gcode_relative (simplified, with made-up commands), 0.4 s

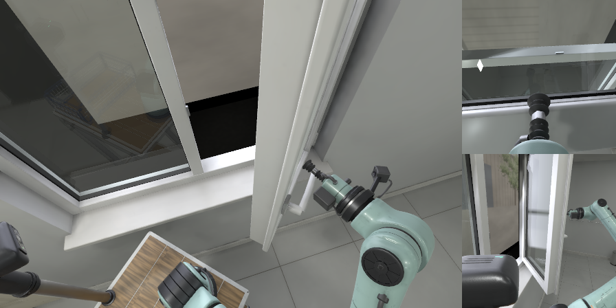R 576 -249 1550, 41 91 -9, 15 -17 -97, 40. Camera 282 -258 1987, 47 30 -83, 48 -88 -5

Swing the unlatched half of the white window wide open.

G91 G1 X-59.1 Y-11.9 Z-0.2 A-4.0 B2.4 C-15.9 S40.0
